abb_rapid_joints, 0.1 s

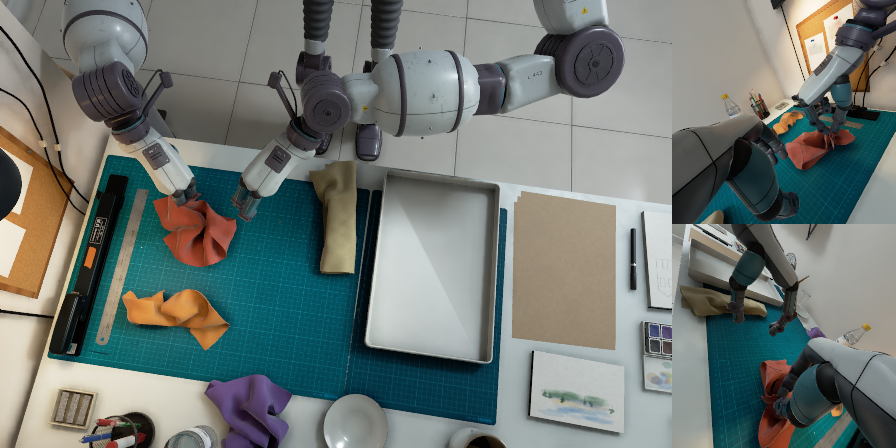R joints 23 39 -13 110 50 -69 -23, 611 -272 84, 6 -6 -100, 72 69 0, 0, tips 22 47 152, 25 67 154, 9 56 78. L joints 61 31 -77 111 18 -56 63, 596 -118 104, 7 -25 -96, -89 42 -17, 56, tips 22 -20 153, 30 -96 155, 5 -97 154. Torso joints 528. Base. Camera 924 78 1038, -29 -3 -96, -14 99 1
T_ROB_R: MoveAbsJ [23.1,38.5,-13.0,110.2,50.0,-68.6,-22.9], vmax, fine, tool0;
T_ROB_R: g_MoveTo 0.0;
T_ROB_R: Set_thumb [21.8,46.6,152.3];
T_ROB_R: Set_index [25.3,66.6,153.9];
T_ROB_R: Set_middle [8.7,56.1,78.4];
T_ROB_L: MoveAbsJ [61.4,30.7,-77.1,111.4,17.7,-56.1,63.1], vmax, fine, tool0;
T_ROB_L: g_MoveTo 55.9;
T_ROB_L: Set_thumb [21.5,-20.2,152.8];
T_ROB_L: Set_index [30.1,-96.1,154.6];
T_ROB_L: Set_middle [5.5,-96.9,154.4];
Set_torso [528.4];
Set_base [0.0,0.0,0.0];

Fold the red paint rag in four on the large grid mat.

T_ROB_R: MoveAbsJ [23.2,38.3,-12.6,110.6,49.4,-68.7,-21.8], vmax, fine, tool0;
T_ROB_R: Set_thumb [21.9,53.6,150.2];
T_ROB_R: Set_index [26.2,60.8,151.9];
T_ROB_R: Set_middle [8.7,55.3,79.2];
T_ROB_L: g_MoveTo 55.7;
T_ROB_L: Set_thumb [21.4,-20.8,152.9];
T_ROB_L: Set_index [30.1,-96.2,154.6];
T_ROB_L: Set_middle [5.5,-96.7,154.4];
Set_base [0.1,0.2,0.0];
